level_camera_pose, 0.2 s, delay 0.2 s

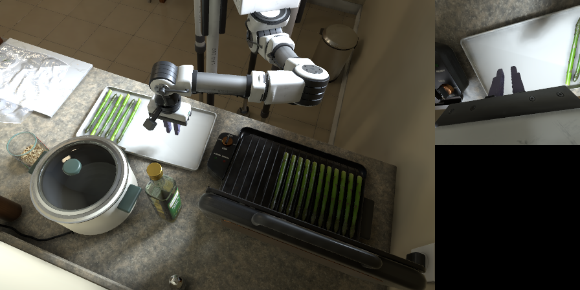R -112 764 484, 0 100 -1, -96 0 28, 16. Base. Camera 1756, 3 87 49, 100 -3 0
R472691371500600499404500528016 B500500500

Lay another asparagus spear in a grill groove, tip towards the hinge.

R445698385499600499403500526016
